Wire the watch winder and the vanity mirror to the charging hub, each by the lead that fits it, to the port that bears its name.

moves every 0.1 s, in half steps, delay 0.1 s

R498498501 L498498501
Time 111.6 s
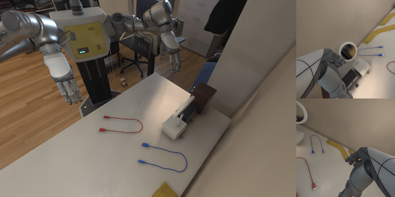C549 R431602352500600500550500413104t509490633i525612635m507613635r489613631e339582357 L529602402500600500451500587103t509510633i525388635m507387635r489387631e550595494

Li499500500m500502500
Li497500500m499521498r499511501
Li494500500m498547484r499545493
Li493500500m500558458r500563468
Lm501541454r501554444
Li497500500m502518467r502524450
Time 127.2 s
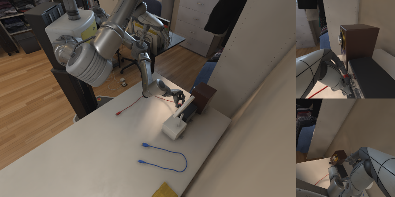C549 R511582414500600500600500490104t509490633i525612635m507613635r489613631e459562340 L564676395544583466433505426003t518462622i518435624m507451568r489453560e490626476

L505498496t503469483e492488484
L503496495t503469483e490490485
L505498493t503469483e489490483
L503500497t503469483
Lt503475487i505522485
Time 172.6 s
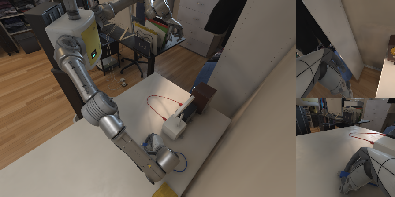C549 R505686331452587511522500597005t517535622i519567624m507547580r489543571e459607333 L551613485502598483401500486015t516472622i518427623m507453580r489456571e493566576

Rt504532484i507471480r500500497
Rt503531484i505472481m500500497r500500497
Rt504532484i505471481m500500497r500500497
Rt504532484m500500497r500500497
Rt504532484m500500497r500500497
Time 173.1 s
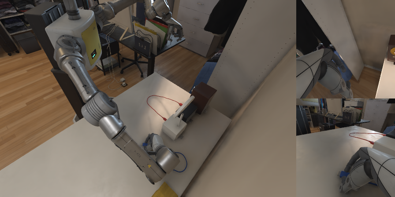C549 R505686331452587511522500597003t518537622i519565623m507547575r489544567e459607333 L551613485502598483401500486015t516472622i518427623m507453580r489456571e493566576

Rt504531484m500500497r500501497
R496486508t504531484i506470480m500500497r500501497
R494466518t504531483m500500497r500501497
R481448534t504531483m500501497r500501498e481436480
R462440555t504531483e459414472 Le503504497
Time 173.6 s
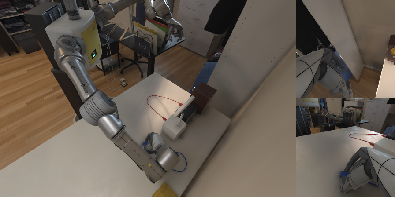C549 R505683332452587511522500597002t518538622i519566623m507547570r489545562e457604332 L552613485502598483401500486015t516472622i518427623m507453580r489456571e493566576

R439444574500498500500t504531483m500501498r500502499
R421456583500494500500t504531483m500501499
R418470589503480500500t504531483
R422482590503462500500t504531483
R437488593501446502500t504531483
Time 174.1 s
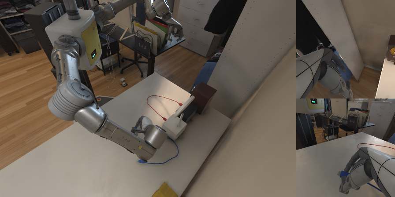C549 R490672350452587507515500599003t518538622i519566623m507549568r489547560e442583324 L551613485502598482401500486015t516472622i518427623m507453580r489456571e493566576

R459488598501438502500t504531483
R485488598501432502500t504531483e581490545
R511488592500428503500t504531483
R530488584500428503500t504531483
R544490575501428502500t504531483
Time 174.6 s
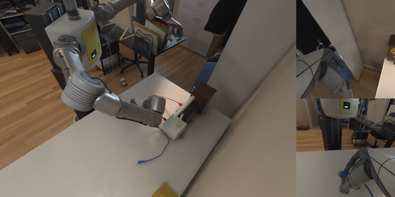C549 R482669373455587480460500592003t518538622i519566623m507549568r489547560e455579332 L551613485502598483401500486015t516472622i518427623m507453580r489456571e493566576

R549492566500428500500t504531483
R552492560500428500500t504531483
R554494556500428500500t504531483
R557494554499426498500t504531483e576494608
R559494550499426498500t504531483
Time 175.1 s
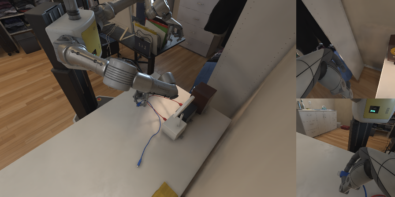C549 R496668389475587457413499549003t518538622i519566623m507549568r489547560e480580355 L551613486502598483401500486015t516472622i518427623m507453580r489456571e493566576

R559492547499426498500t504531483
R563494544499428498500t504531483
R566494542499428498500t504531483
R573496535499428498500t504531483
R582500523499430498500t504531483
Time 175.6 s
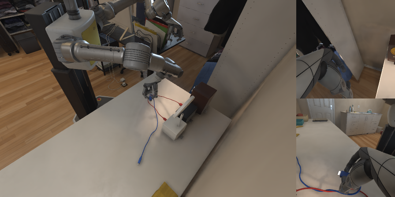C549 R514666401507587451401500485003t518538622i519566623m507549568r489547560e493577379 L551613486502598482401500486015t516472622i518427623m507453580r489456571e493566576

R588504503499434498500t504531483
R586510478500440500500t504531483
R576514463500452500500t504532483
R557514459500466497500t504532483
R534510466500480497500t504531483
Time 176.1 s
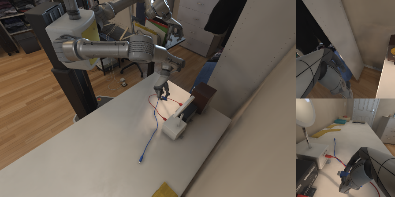C549 R537669401531587462424499435003t518538622i519566623m507549568r489547560e495576389 L551613486502598482401500486015t516472622i518427623m507453580r489456571e493566576

Rt504531483
Rt504531483
Rt504532483
Rt504532483
Rt504532483
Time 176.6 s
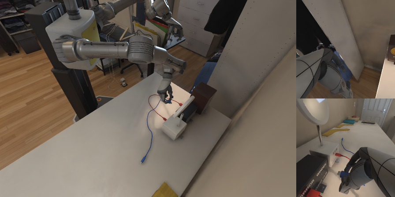C549 R542670397535587465430500429003t518538622i519566623m507549568r489547560e495576388 L551613486502598482401500486015t516472622i518427623m507453580r489456571e493566576

R497500497t504531483
R498500494t504531483
Rt504532483
Rt504532483
Rt504532483
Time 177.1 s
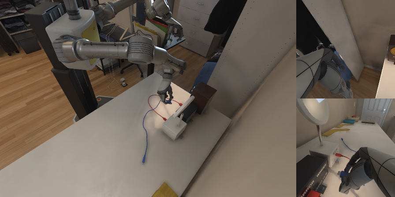C549 R542670396535587465430500429003t518538622i519566623m507549568r489547560e495576388 L551613486502598482401500486015t516472622i518427623m507453580r489456571e493566576

R499498498t504531483
Rt504531483
R503504495500500497500t504532483
R508512491t504532483
R514520483499500496500t504532483
R521524478499500496500t504532483
R524522475499500496500t504532483
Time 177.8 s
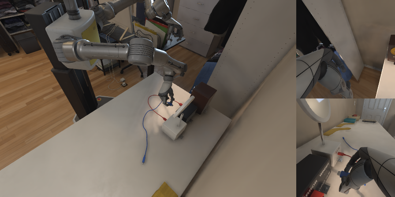C549 R545674394537586464430501429003t518538622i519566623m507549568r489547560e495578388 L551613486502598482401500486015t516472622i518427623m507453580r489456571e493566576

R524516475499500496500t504532483
R519510479t504532483
R514504483500500497500t504532483
R511500485t504532483
R508498488t504531483
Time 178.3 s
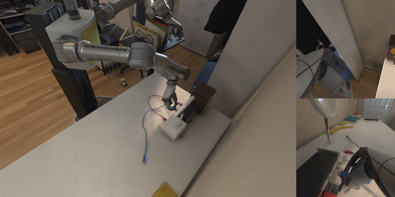C549 R550677388539585464430502429003t518538622i519566623m507549568r489547560e496583387 L551613486502598482401500486015t516472622i518427623m507453580r489456571e493566576

R506498492t504531483
R505498493t504532483
R503498495t504532483
R501498494t504532483
R501498494t504532483i506470481
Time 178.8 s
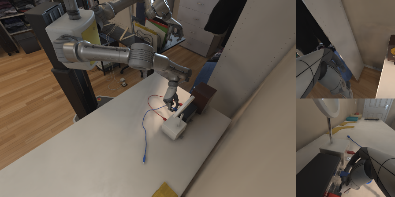C549 R552677387539585464430502429003t518538622i519566623m507549568r489547560e496584387 L551613486502598482401500486015t516472622i518427623m507453580r489456571e493566576

Rt504532483
Rt504531483
Rt504531483i506470480
Rt504531483
Rt504531483
Rt504531483
R503500495t504531483
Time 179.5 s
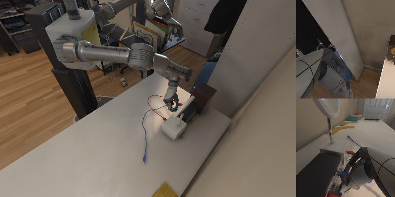C549 R552677387539585464430502429003t518538622i519566623m507549568r489547560e496584387 L551613486502598482401500486015t516472622i518427623m507453580r489456571e493566576

R505500493t504531483
R507498489t504531483
R510498487t504531483
R511500485t504531483
R511502485t504531483
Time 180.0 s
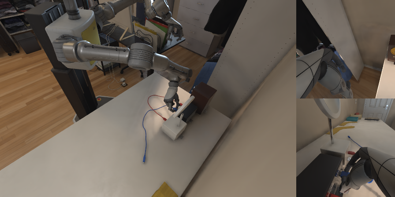C549 R553677386539585464430502429003t518538622i519566623m507549568r489547560e496584387 L551613486503598482401500486015t516472622i518427623m507453580r489456571e493566576

R513502484t504531484
R513500484t504531484
R510502487t504531484
R507500489t504531484
Rt504531484
Rt504531484
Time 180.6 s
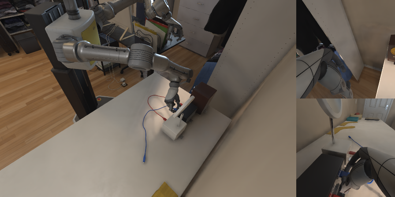C549 R554677385539585464430502429003t518538622i519566623m507549568r489547560e496584387 L551613486503598482401500486015t516472622i518427623m507453580r489456571e493566576

Rt504531484
R508500488t504531484
R511500485t504531484
Rt504531484
Rt504531484
Rt504531484
Rt504531484
Rt503526488i506475485
R505498491t501510497i502489496
R501496494t500499500i500500501
R500496497500500500500i500501500
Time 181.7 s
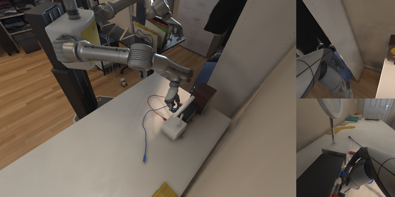C549 R554677385539585464430502429003t518538622i518566623m507549568r489547560e496585387 L551613486503598482401500486015t516472622i518427623m507453580r489456571e493566576

Rt500499500i500501500
Ri500501499
Rt500498500i500502500
Rt499493500i499506500m500499503r500499503
R496496501t499492500m500498507r500499505
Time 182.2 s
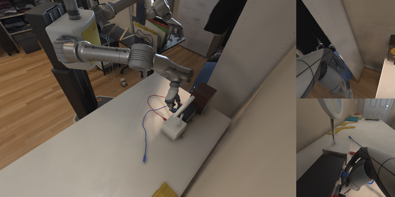C549 R554677385539585464430502429007t517535622i518569624m507549568r489547560e496584387 L552613486502598482401500486015t516472622i518427623m507453580r489456571e493566576

R491486505t499495500i499503500m500498508r500499506
R486472511m500499508r500499506
R474452522i500499500m500500505r500499505e497462505
R464436532m500501504r500498504
R458432540498500501500
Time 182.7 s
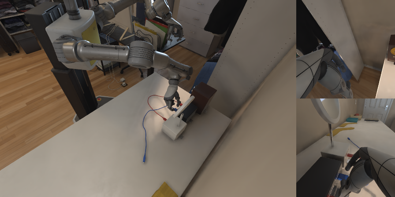C549 R552671387539585464430502429015t516529622i517573624m507546578r489545569e495579386 L552613486502598482401500486015t516472622i518427623m507453580r489456571e493566576

R455438543
R461452535498500504500r500500501
R472466526
R483482514498502501500
hold
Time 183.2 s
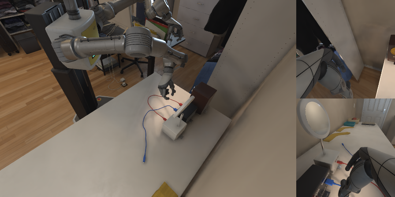C549 R542657397538585463430501429015t516529622i517573624m507547580r489544571e493567387 L551613486502598482401500486015t516472622i518427623m507453580r489456571e493566576

R497498500
hold
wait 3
R498498501
hold
hold
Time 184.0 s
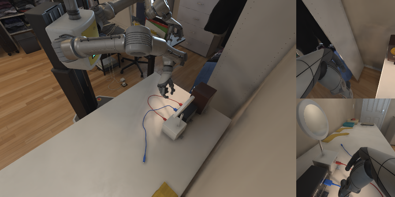C549 R541657397538585462429500429015t516529622i517573624m507547580r489544571e493567388 L551613486502598482401500486015t516472622i518427623m507453580r489456571e493566576

hold
B500500498
B498500492
B495501482
B492502471
B490503460
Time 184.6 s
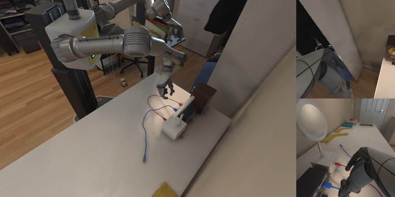C549 R539657394537585461428500431015t516529622i517573624m507547580r489544571e490567386 L551613482502598482401500489015t516472622i518427623m507453580r489456571e495566574

B488503451
B486504443
B483505435
B482505429
B481505423
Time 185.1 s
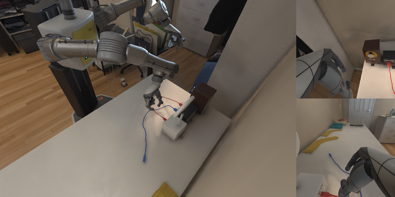C549 R516657370529585455416500445015t516529622i517573624m507547580r489544571e466566371 L544613454499598482400500507015t516472622i518427623m507453580r489456571e505566555

B480506420
B479506418
B479506417
B479506417
B480506419
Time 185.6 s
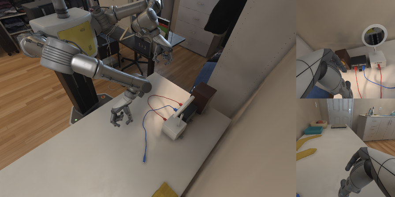C549 R471657342515585449404500472015t516529622i517573624m507547580r489544571e424566357 L522613415494598483407500536015t516472622i518427623m507453580r489456571e515566522

B481506422
B482506426
B483505433
B485504440
B487503449
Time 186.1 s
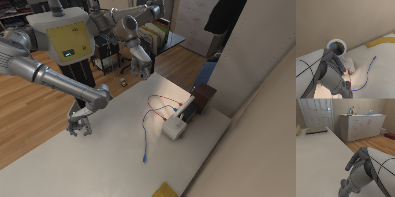C549 R423657328501585447400500499015t516529622i517573624m507547580r489544571e382567356 L492613384489598486420500560015t516472622i518427623m507453580r489456571e514566489

B489503457
B492502467
B495501478
B497500489
hold
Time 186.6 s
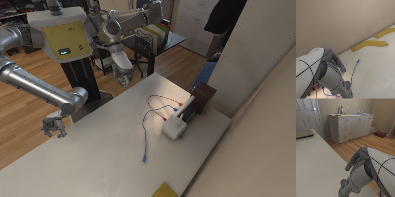C549 R397657327493585447401500513015t516529622i517573624m507547580r489544571e360567360 L474613372488598487429500571015t516472622i518427623m507453580r489456571e511566473

hold
L500500500t500501501
L507514489498498501500t500499500i500501500
L515532474498494501500t500493499i501507498m500500498r500500498
L530554457495488504500t500498500i500501500m499500500r500501500
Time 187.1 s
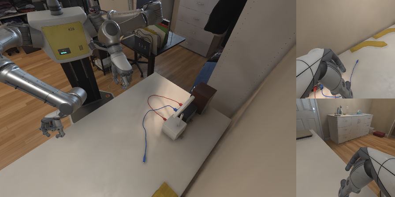C549 R396657327493585447401500514015t516529622i517573624m507547580r489544571e360567360 L474614371487598487429500571016t516472622i518427623m507453580r489456571e511567472

L541568443492482506500t500501501i500499501
L550578435489476506500r500500501
L551580432486470509500t500502500e492566455
L551582432484468508500e486568452
L552580431482466507500e481572448
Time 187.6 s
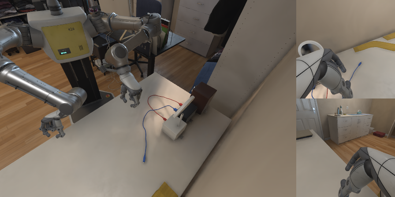C549 R397657327493585447401500514015t516529622i517573624m507547580r489544571e360566360 L485632355484596479418499557014t516471623i518428624m506453580r489457571e510580463

L552582431482464507500e476572449
L551582430481464505500
L549584431481466505500
L548582432483468504500
L540586439486472501500e446576441
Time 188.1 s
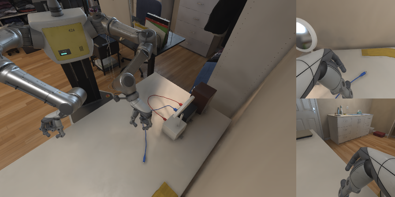C549 R397657327493585447401500514015t516529622i517573624m507547580r489544571e359567360 L499653336487591461405499530014t516471622i518428624m506453580r489456571e504598451

L529586445486476499500e440570443
L517572460489484499500
L507556474492490499500
L501528489
hold
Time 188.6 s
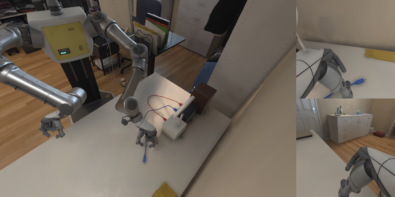C549 R396657327493585447401500514015t516529622i517573624m507547580r489544571e360566360 L506673323493587451401499513014t516471622i518428624m506453580r489456571e492614439

hold
hold
hold
hold
L497498500
hold
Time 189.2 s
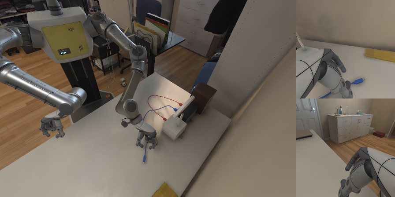C549 R396657327493585447401500514015t516529622i517573624m507547580r489544571e359566360 L506674322494587450401500512014t516471622i518428624m506453580r489456571e491615439

L496496501
hold
hold
hold
L498502494
L496508483
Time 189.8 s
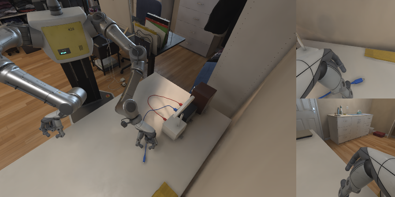C549 R396657327493585447401500514015t516529622i517573624m507547580r489544571e359566360 L506674322494587450401500512014t516471622i518428624m506453580r489456571e491615439

L494518471
L494526464
L494534464
L494536471
L496532483
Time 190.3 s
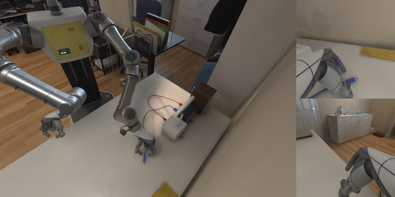C549 R396657327493585447401500514015t516529622i517573624m507547580r489544571e359566360 L505680314493587451401499512014t516471622i518428624m506453580r489456571e480620431

L498522494
L498510501
L498502504
hold
hold
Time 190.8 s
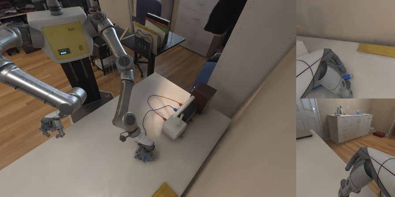C549 R396657327493585447401500514015t516529622i517573624m507547580r489544571e359566360 L505686311494587450401500512014t516471622i518428624m506453580r489456571e473624427

hold
hold
L498498507
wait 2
Li499500500
Lt500499501
Li500502500
Lt501495500i501505500
Lt501495500
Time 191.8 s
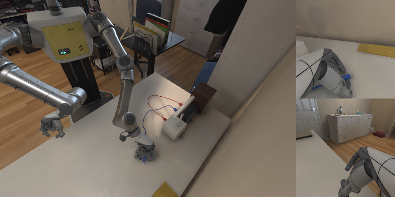C549 R396657327493585447401500514015t516529622i517573624m507547580r489544571e359566360 L505686311494587450401500512014t516470622i518428624m506453580r489456571e473624428

L498498504t501495500i500505500
Lt501495500i500505500
Lt501495500i500505500
Lt501495500i501505500
Lt501495500i501506500
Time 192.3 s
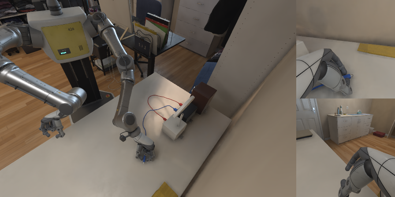C549 R396657327493585447401500514015t516529622i517573624m507547580r489544571e360566360 L505686311494587450401500512003t517463622i519435624m506453580r489456571e473624428

Lt500499500i500501500
Lt501488495i502512493m500500499r500500499
Lt503476488i505523484m501500496r500500497
Lt504468482i507530478
Lt503473486i505525483m500500497r500500497
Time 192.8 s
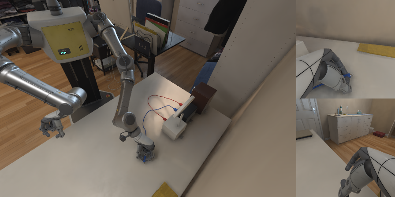C549 R396657327493585447401500514015t516529622i517573624m507547580r489544571e359566360 L505686311494587450401500512000t518460622i519438623m507453578r489456570e473624428

Lt502478490i504520488m500500497r500500497
Lt501484493i503516492m500500497r500500497
Lt501486494i502514493m500500497r500500497
Lt501486494m500500497r500499497
Lt501486494m500500497r500499497
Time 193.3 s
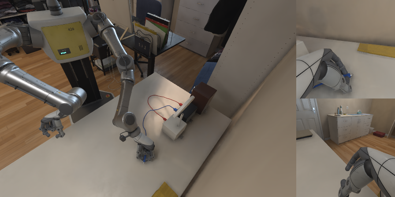C549 R396657327493585447401500514015t516529622i517573624m507547580r489544571e359566360 L505686311494587450401500512000t518459622i520438623m507453573r489456565e473624428

Lt501486494m500500497r500499497
Lt501486494m500500497
L498494504t501486494m500499498r500499498
Lt501486494m500499498
Lt501485494r500498499
